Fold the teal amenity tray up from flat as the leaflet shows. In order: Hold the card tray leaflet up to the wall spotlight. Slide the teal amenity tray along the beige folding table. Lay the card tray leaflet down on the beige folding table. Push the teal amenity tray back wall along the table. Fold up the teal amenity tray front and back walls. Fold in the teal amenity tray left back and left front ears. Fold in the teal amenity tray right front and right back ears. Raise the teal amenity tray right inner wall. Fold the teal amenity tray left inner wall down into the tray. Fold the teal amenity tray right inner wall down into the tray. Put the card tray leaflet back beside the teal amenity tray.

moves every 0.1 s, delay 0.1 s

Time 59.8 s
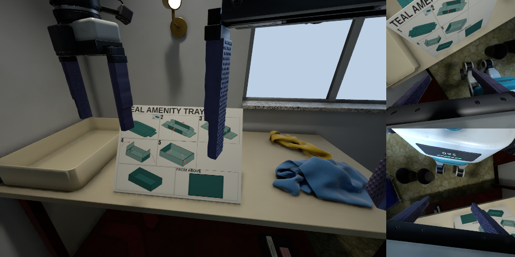C524 R523525279500600500412500548128e578492242 L454530325500600500588500452128e400489279 E529523

hold
B500500504
B500500514
B500500528
L499500500 B500500542
R499500500 B500500553
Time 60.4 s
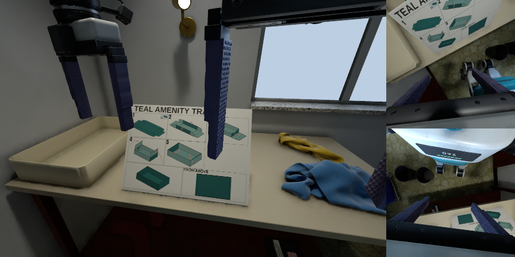C524 R523525279500600500412500548128e579492240 L454530325500600500588500452128e402489281 E529523

L499500500 B500500562
L499500500 B500500568
B500500572
L499500499 B500500573
B500500570
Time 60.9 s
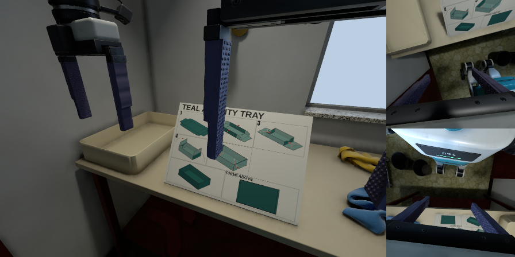C524 R523525279500600500412500548128e578492242 L453530325500600500588500452128e400490279 E529523

L500500500 B500500565
R500500500 B500500558
B500500548
B500500536
L501500500 B500500523
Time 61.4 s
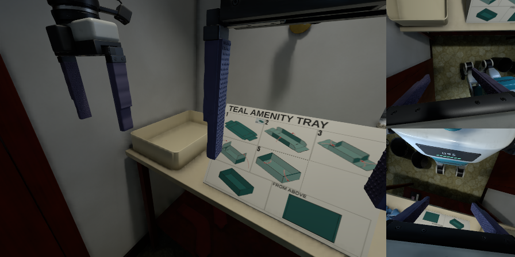C524 R523525279500600500412500548128e578492242 L453530324501600500588499452128e400490279 E529523

R501500500 B501500510
L502500500 B508500501
B520500499
B534500500
B546500500
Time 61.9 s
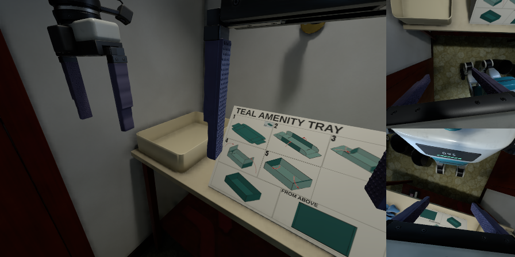C524 R523525279500600500412500548128e577492240 L454530325500600500588500452128e400490278 E529523

B555500500
B559500501
L500500501 B559500501
B555500500
B548500500
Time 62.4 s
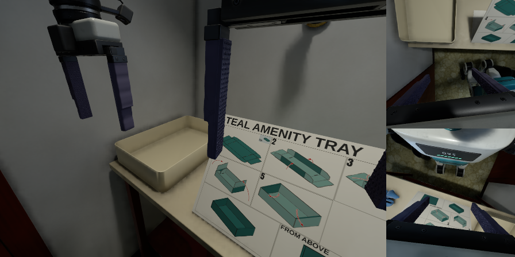C524 R523525279500600500412500548128e576492239 L454530325500600500588500452128e399489276 E529523

B537500500
B524500500
B510500500
hold
hold
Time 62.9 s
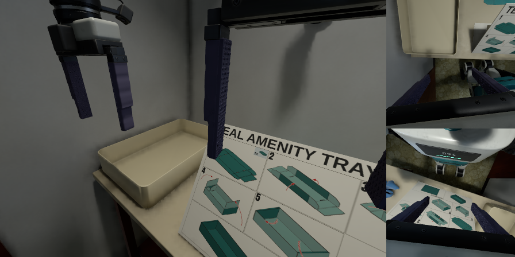C524 R523525279500600500412500548128e578492242 L454530325500600499588500452128e400489279 E529523

R500499500 L500499500 B501500500
R501495501e500495500 L500495501e500495500
R500488501e500488500 L500488501e500487500
R499482499e500482500 L500482499e500481500
R500477499e499479500 L500477499e501479500
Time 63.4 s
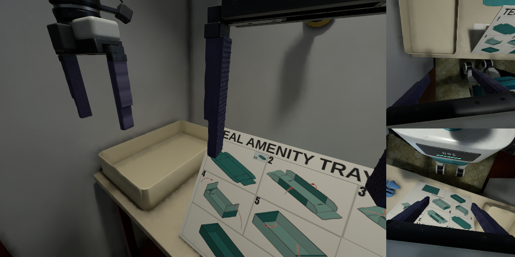C524 R523525279500600500412500548128e578493242 L454530325500600500588500452128e401490279 E529523

R501474500e498478499 L500474500e502478500
R500477500e498479500 L500477500e502478500
R499480500e499480500 L500480500e501479500
R500481500e500480500 L500481500e500480500
R500480500e500480500 L500480500e500480500
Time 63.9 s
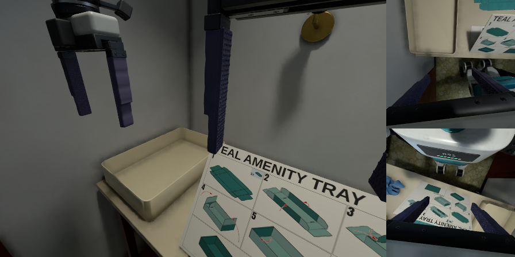C524 R523523279500600500412500548128e577493242 L454528325500600500588500452128e401490279 E529523

R500481500e501480500 L500481500e500481501
R500481500e501480500 L500481500e500481501
R500480500e500480500 L500480500e500480500
R500481500e500480500 L500481500e500480500
R500480500e500480500 L500480500e500480500
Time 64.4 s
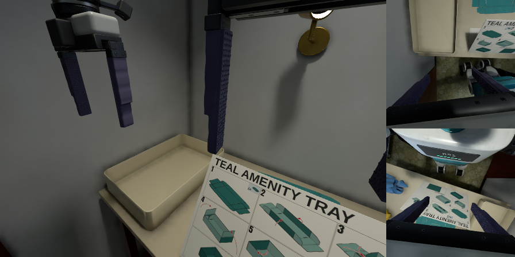C524 R523523279500600500412500548128e577492241 L454528325500600500588500452128e401489279 E529523

R500480500e500480500 L500480500e500480500
R500481500e500481501 L500481500e500480500
R500485500e502482501 L500485500e498482501
R500491500e503486501 L500490500e497486501
hold
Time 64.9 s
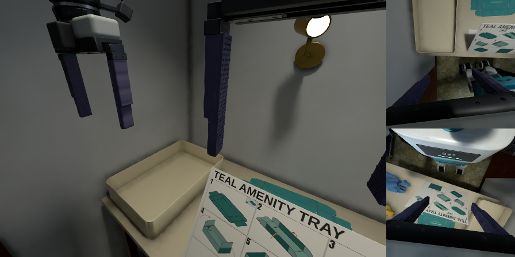C524 R523524279500600500412500548128e577492242 L454529325500600500588500452128e401489279 E529523

hold
hold
R500498500
hold
L500500500 E496503
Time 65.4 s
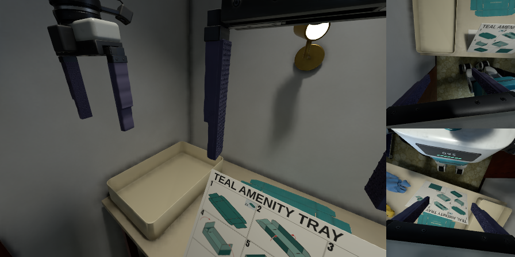C524 R523525279500600500412500548128e578492242 L454530325500600500588500452128e400489279 E529523

E479519
E455539
E440553
E446548
hold
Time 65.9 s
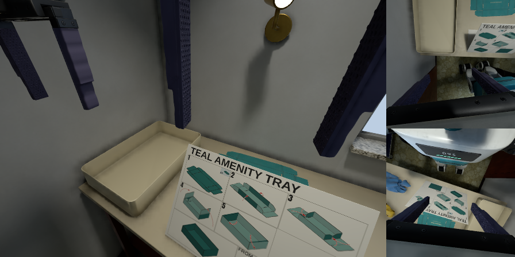C533 R512521283500600500405500531128e574488256 L436526315500600500595500469128e392485261 E518533

hold
R500500500
hold
hold
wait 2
R511507504501506504494e522499493 L499512500499500498494
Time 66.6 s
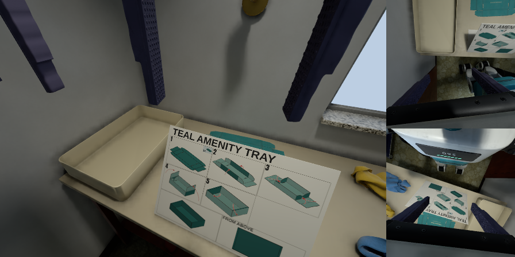C537 R508519284500600500403500523128e571486263 L429524310500600500597500477128e389484253 E514537

R523515508502513508489e544500485 L498525500498501495500
R528518509502515510500e551506484 L499529500498501494500
R527517507502515510492 L500528500499501495496
R526517505502515510500 L500528499499501495500
R526518504501515511494 L501529499499501494497
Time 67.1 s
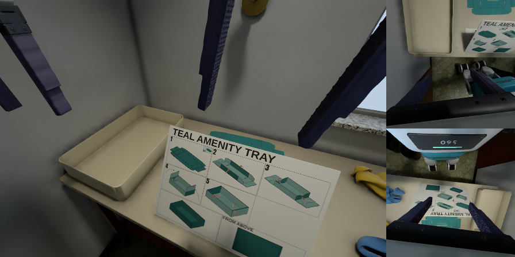C537 R520527288485599506412484545111e591489257 L429537310509600497596491475118e382491253 E514537

R526518503500515511500 L502529499498501494500
R526517502500514510495 L502529499498501494496
R526517500499514510500 L503528498498502494500
R525518499498514511494 L504528498499502493496
R525518498498514511500 L505528498499501493500
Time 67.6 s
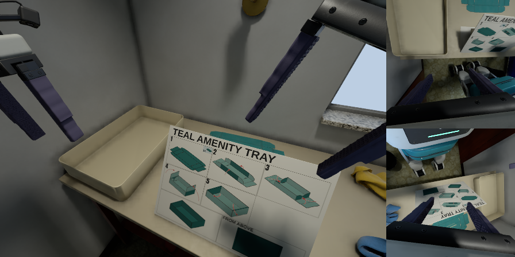C537 R534537289468594512433468567095e614502247 L430553310520598493594478473107e374504255 E514537

R525518497498514511494e530526467 L507528497498501493496
R524517497497513512500e526526465 L508528497498501493500
R524517496497513512495 L509528497499501493496
R523518496496513512500 L509527497498501493500
R522518495496512512494 L510525496498501493495
